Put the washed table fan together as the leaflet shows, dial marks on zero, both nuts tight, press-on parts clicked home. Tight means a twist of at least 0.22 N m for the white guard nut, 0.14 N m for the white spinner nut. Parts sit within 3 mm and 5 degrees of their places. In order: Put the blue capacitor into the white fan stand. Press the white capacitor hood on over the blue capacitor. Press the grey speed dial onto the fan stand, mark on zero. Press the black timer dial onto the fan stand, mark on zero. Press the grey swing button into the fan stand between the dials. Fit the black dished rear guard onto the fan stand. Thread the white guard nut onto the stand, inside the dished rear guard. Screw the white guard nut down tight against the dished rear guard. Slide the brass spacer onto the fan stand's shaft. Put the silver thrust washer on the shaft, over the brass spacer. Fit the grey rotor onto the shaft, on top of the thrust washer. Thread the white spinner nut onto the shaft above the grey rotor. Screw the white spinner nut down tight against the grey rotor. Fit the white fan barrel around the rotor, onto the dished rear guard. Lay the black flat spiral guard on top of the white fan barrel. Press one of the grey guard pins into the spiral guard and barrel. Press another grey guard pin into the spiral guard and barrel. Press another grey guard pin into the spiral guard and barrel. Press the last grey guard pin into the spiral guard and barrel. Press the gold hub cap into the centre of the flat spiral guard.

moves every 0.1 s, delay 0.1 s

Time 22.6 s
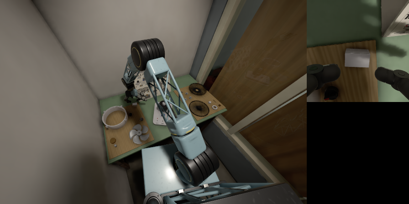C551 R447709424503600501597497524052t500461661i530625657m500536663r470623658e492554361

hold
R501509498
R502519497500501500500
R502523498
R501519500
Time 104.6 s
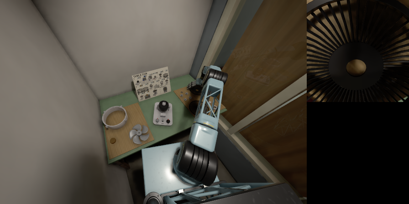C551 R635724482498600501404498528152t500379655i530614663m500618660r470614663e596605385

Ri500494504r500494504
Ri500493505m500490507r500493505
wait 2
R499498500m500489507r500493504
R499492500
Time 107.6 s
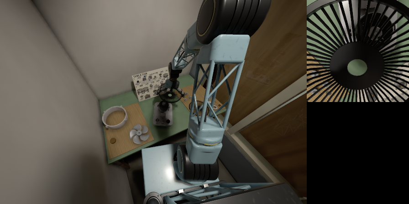C551 R534671412500600502404500526152t500382657i530613663m500616661r470613663e542516333

R482533489
R495537497i500496503m500488508
R499527500
R500512499
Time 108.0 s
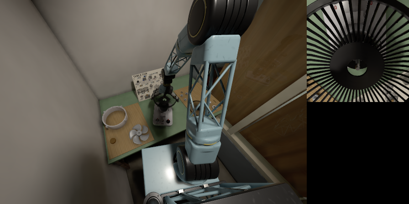C551 R524680405500600500404500526152t500382657i530613663m500616661r470613663e538518336

R500504500
hold
hold
hold
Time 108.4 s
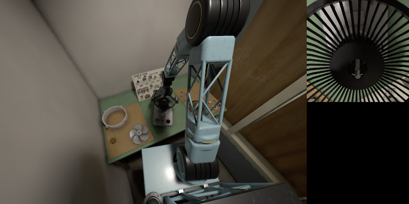C551 R524683405500600501404499526152t500382657i530614663m500617661r470613663e538519339

R501507500499500501500
R501514501499500502500
R501516501499500502500
R500512500
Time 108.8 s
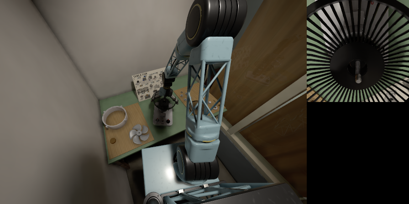C551 R524687405498600500404498526152t500382657i530614663m500617661r470613663e539521342

R500509499
R500509500t500514509m500486508
hold
hold
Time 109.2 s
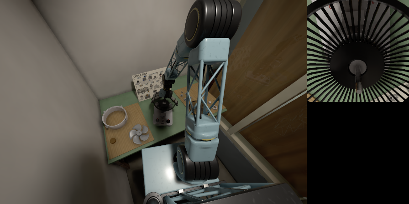C551 R524691405497600499404498526152t500385659i530612664m500613663r470612664e539524345

Rt500513509i500493503m500495503r500493504
Rt500514509i500492503m500495502r500493503
R498502500m500496502r500493503
R498501500t500508505i500499501m500500501r500498501
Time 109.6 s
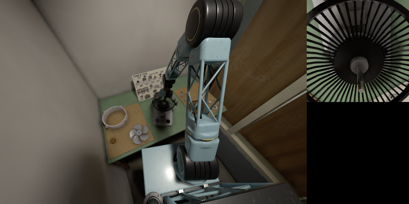C551 R525691405497600500404497526152t500390663i530607667m500607666r470607667e540523345

R497501500t500497498i500507496m500508496r500507496
R497501500t500491493i500512493m500511493r500512493
R497500500t500490493i500512493m500510494r500512493
R499496500t500491493i500507496
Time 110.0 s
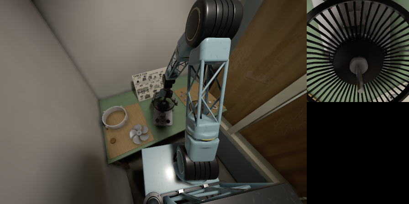C551 R525691405497600499404497526152t500385659i530614663m500614663r470614663e540523345

R500490500t500495496r500503498
R500483500t500499499e497492487
R500478500
R500475500
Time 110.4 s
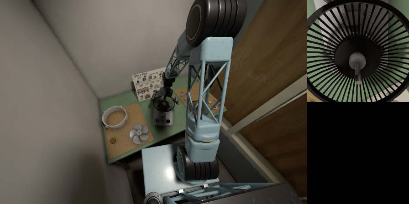C551 R524686405497600500403498526152t500379655i530619660m500619660r470617661e539521342

R501476500
R500485500
hold
hold
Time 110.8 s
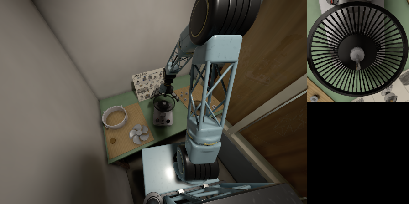C551 R524678405497600500404498526152t500380655i530619660m500619660r470617661e539517336

hold
hold
R503487500t500502502i500498501m500498501r500498501
R508475501t500506505i500494503m500494503r500494503
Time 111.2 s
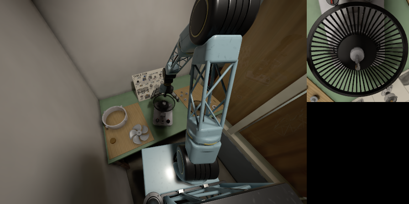C551 R524678405497600499404498526152t500380655i530619660m500619660r470617661e539517336

R520472501500499500500t500509508i500490506m500490506r500491506
R532481502t500511509i500489507m500489507r500489507
R540494503500498500500t500511509i500488508m500489508r500488508
R543504503500498500500t500512509i500489508m500490507r500489508
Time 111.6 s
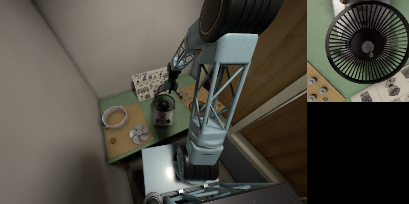C551 R534668406497600499403498525152t500388663i530608666m500609666r470608667e543514329

R544510503t500511508i500489508m500489507r500489508
R545511504500499500500t500512508i500489507m500489507r500490507
R544510503500498500500t500512507i500489506m500488507r500489506
R544510502t500512505i500488504m500489505r500489504
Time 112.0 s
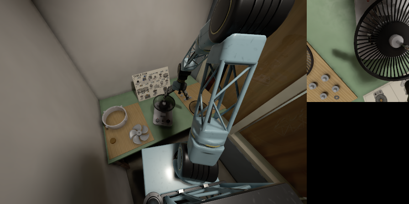C551 R552672407497600499403497523152t500401672i530596675m500596675r470595676e551515331

R544510502500498499500t500511503i500489502m500489503r500488502
R544511502i500490501m500489501r500489500
R544510503500498500500t500502500i500491500m500489500r500489500
R544510503501498500500t500500499i500490499m500490499r500490499
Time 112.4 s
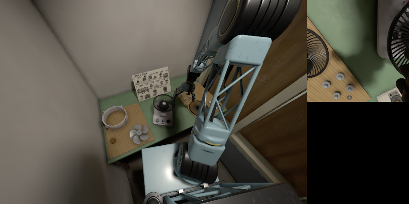C551 R570676408497600499402497520146t500413676i530582678m500582679r470580679e559518335

R544511503t500503500i500490500m500490500r500490500
R544510503500499499500t500507500i500489500m500490500r500490500
R544510503500498499500t500510500i500489500m500489500r500489500
R544510503t500512500i500488500m500489500r500489500
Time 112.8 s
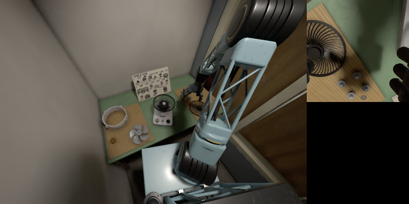C551 R588680409497600499402497517130t500416676i530569678m500569679r470568678e569522338

R544510502501498500500t500512500i500489500m500489500r500489500
R543510503t500511500i500489500m500489500r500489500e522512507
R544511502500498500500t500510500i500489500m500489500r500489500
R543510503t500510500i500488500m500489500r500488500
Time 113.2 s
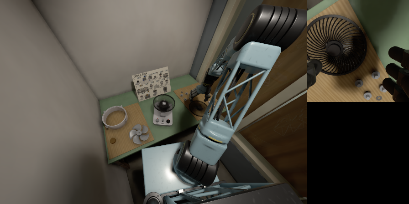C551 R606685410497600500401497515104t500429676i530556678m500556678r470555678e579527341

R544510502500498500500t500511500i500488500m500489500r500489500
R544510503t500512500i500495500m500495500r500495500
R544511503501498499500t500512500i500495500m500495500r500495500
R544511503t500511500m500496500
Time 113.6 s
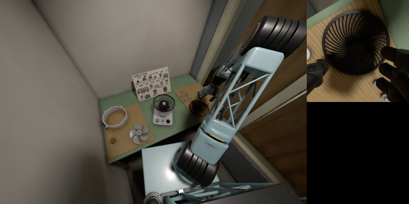C551 R624689411496600499401496512082t500441676i530545678m500546678r470545678e590533343

R544510502501498499500t500510500
R544510503t500510500
R543510503500498500500t500504499i500496499m500496499r500497499
R544510503t500500499i500499500m500499500r500500499
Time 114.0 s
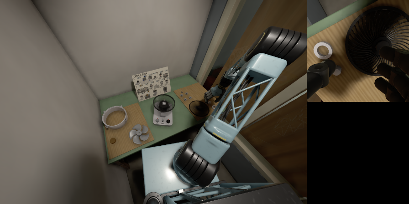C551 R643693412497600500401497510067t500452676i530543678m500542678r470542678e601540344

R544511503501498500500t500502500
R542513502t500503500m500501500r500501500
R533520502500499499500e518523507
R522527501500499499500e513523510
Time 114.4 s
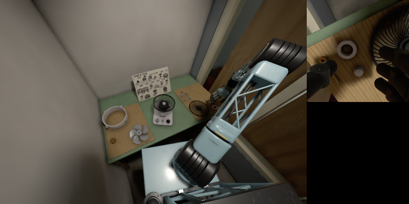C551 R660698414496600500400496507064t500454676i530542678m500542678r470542677e612549345

R510527502
R504520500
R500510500
R499503500
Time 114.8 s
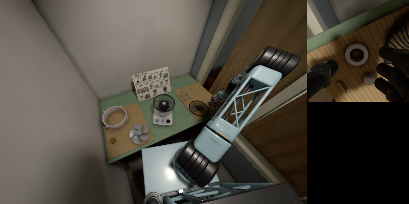C551 R664708414496600499400496506063t500455676i530542678m500542678r470542678e616558348

hold
hold
hold
R499511500500490500500
R499522500500481500500
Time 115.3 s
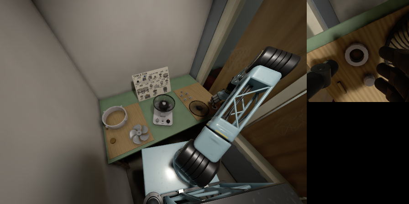C551 R664708414497600500400497506063t500455676i530542678m500542678r470542678e616558348

R499528500500483500500
R500524500501491500500
R499519500
R500515499t500502500i500498500m500498500r500499501
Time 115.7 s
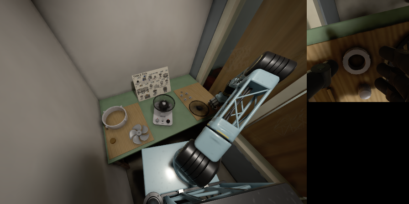C551 R664718414497600499401497486063t500455676i530542678m500542678r470542678e621564349

R500509500t500505500i500495500m500495500r500495501
Rt500509500i500491500m500491500r500492500
Rt500511500i500489500m500489500r500489500
Rt500512500i500490500m500490500r500494500
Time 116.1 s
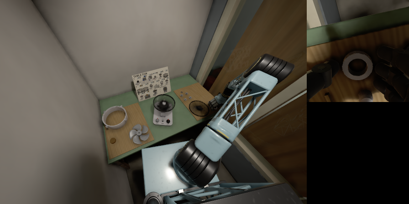C551 R664721414498600500401498485057t500457676i530538678m500538678r470538678e622566350

Rt500510500i500495500m500495500r500495500
Rt500501500i500500499m500499500r500499500
Rt500504499i500500499m500496499r500498500
Rt500507498i500498499m500494498r500497499
Rt500510497i500496499m500493498r500496498
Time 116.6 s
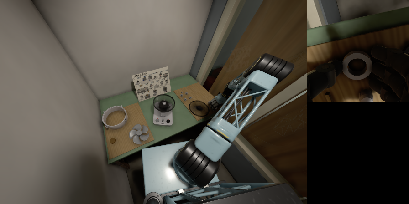C551 R664721414498600500401498485047t500462676i530530677m500533679r470531678e621566350

Rr500497499
Rt500510498i500497500m500492499r500497500
Rm500491498r500498500
hold
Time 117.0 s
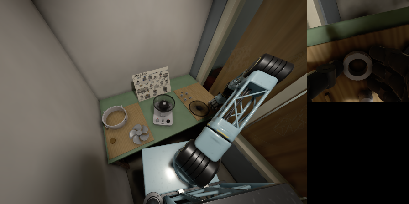C551 R664721414498600500401498485046t500465675i530526677m500534678r470527677e622566350

Ri500499500m500490498r500499500
hold
R498498499
R498493499
R495480500500499500500
R488469499500497500500i500499500m500488498r500499500
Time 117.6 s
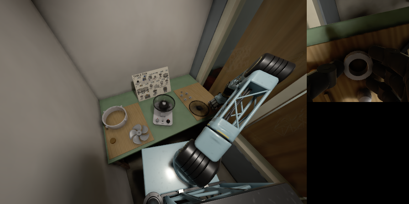C551 R664720414497600500401497485045t500466675i530525677m500534679r470526677e621565350

R468466499500493500500
R448471496499489500500
R436475496499487500500
R433476496499486500500e464465496
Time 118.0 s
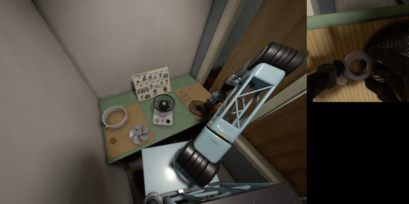C551 R649707413498600499404498474045t500466675i530524677m500534679r470525677e614553346

R434477495500486500500e464468496
R433477496500485500500
R433477496499485501500
R433477496499486501500
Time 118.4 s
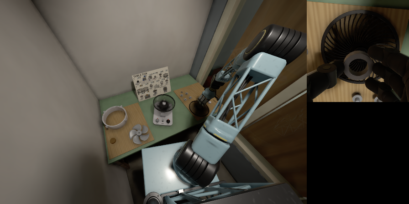C551 R621698411499600500411499455045t500466675i530524677m500534679r470525677e599539344

R434478496499486500500
R433477496500485500500
R434477495500485501500
R435477495499486501500t500508499i500499500m500487497r500499500
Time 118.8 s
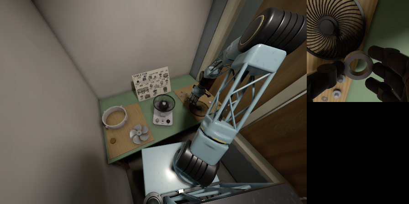C551 R594688410499600499422499437045t500466675i530524677m500534679r470525677e585529340

R435478496499486501500
R433478497500486500500e467483490
R433477496500486500500e468485489
R433477495500486500500e471487489
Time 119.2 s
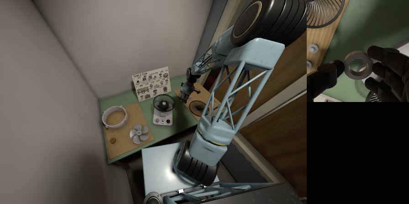C551 R567679408500600499436499423045t500466676i530523677m500534679r470524677e572521336

R434477496499486501500e475489489
R435478496499485501500
R434480496500485501500
R437486496500486501500
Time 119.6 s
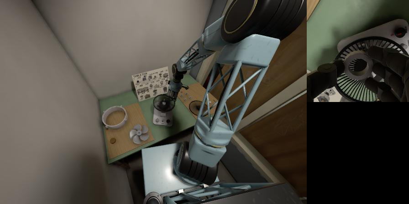C551 R540669406500600499454499411045t500466676i530523677m500534679r470524677e560516331

R456510497500491501500
R478534499500496500500
R494541500
R499531501500499501500
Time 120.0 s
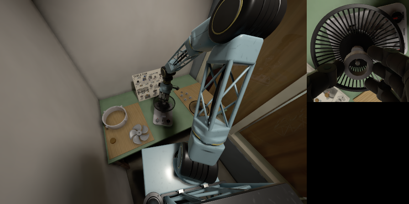C551 R524676405501600499464499407045t500466676i530523677m500534679r470524677e554518335

R501515500
hold
hold
R500500499
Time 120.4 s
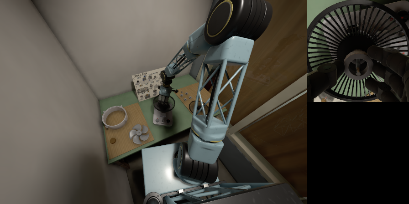C551 R524682405500600499465499406045t500466676i530523677m500534679r470524677e554521341

hold
hold
hold
R500506500
R500512500500501501500
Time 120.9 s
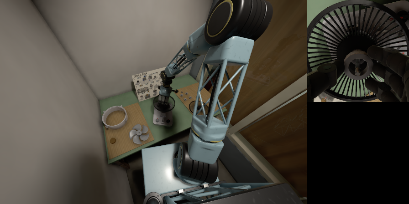C551 R524682405500600499465499406045t500466676i530523677m500534679r470524677e554521341

R500514500
R500511500
R500509500
R500508500
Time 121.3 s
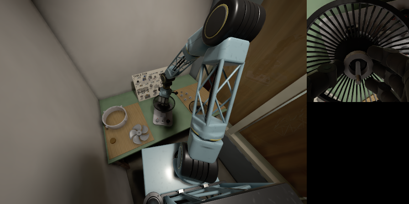C551 R524687405499600499464498407045t500466676i530523677m500534679r470524677e555524345

R500505500
hold
R500501499501500500500
hold
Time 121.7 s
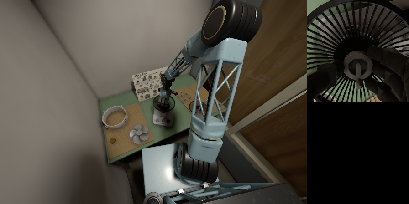C551 R524689405499600499464498407045t500465676i530523677m500534679r470524677e554525346

hold
R500501500500520500500
R500501500500541500500
R500501500500551499500
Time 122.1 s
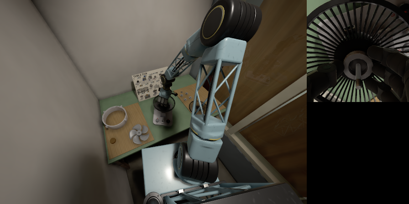C551 R524689405498600499448499415045t500465676i530523677m500534679r470524677e553524346

R500501500500552499500
R500501500500552500500e472496496
R500501500501552500500
R500501500501552500500
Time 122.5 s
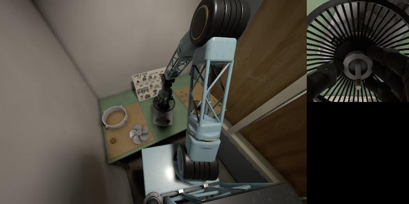C551 R524689405498600500404499471045t500465676i530523677m500533679r470524677e543523344

R500501500500552499500
R500501500500552500500
R500501500500552500500
R500501500500552500500
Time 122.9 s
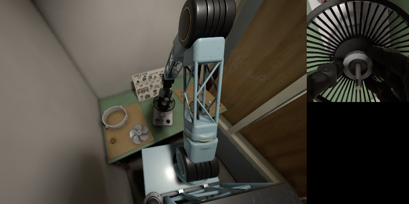C551 R525689405499600502410499543045t500465676i530523677m500533679r470524677e533522343

R500501500500551499500
R500501500500551499500
R500501500500552500500
R500501500500552500500e471505497
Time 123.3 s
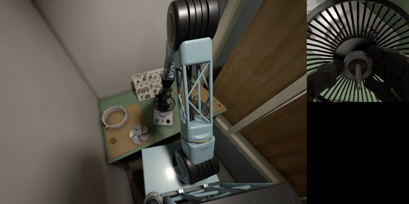C551 R525689405501600502461499592045t500465676i530523677m500533679r470524677e523523341

R500501500500552500500
R499501500500552499500
R500501500500552500500
R500501500500551500500
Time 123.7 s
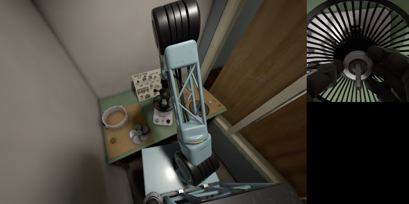C551 R524689405502600501533499594045t500465676i530523677m500533679r470524677e512524340

R500501500500551500500
R500501500500552500500
R500501500500552500500e469512497
R500501500500552500500
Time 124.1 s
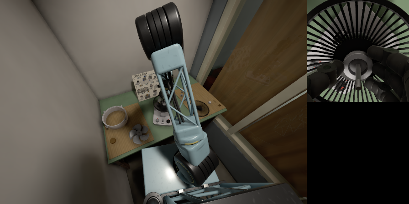C551 R524689405501600500588499548045t500465676i530523677m500533679r470524677e502527339

R500501500500551499500
R500501500500551500500
R500501500500552500500
R500501500500552500500
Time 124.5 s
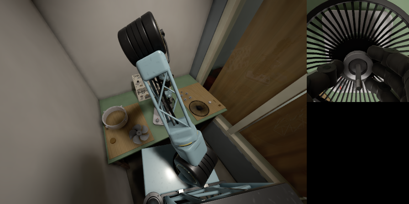C551 R524689405501600499597499477045t500465676i530523677m500533679r470524677e491532337

R500501500500548500500
R500501500500531500500
R500501500500513500500
hold
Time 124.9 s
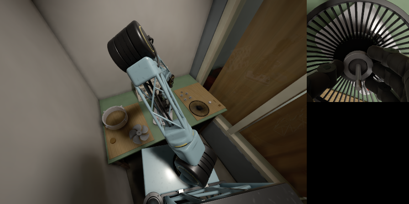C551 R524689405501600499571499430045t500465676i530523677m500533679r470524677e482537337

hold
R500500500t500507498m500490498
R500499500500496500500t500502499m500497499
R500500500500480500500t500499500m500501500e508495501
R501500500500461500500i500501500r500501500
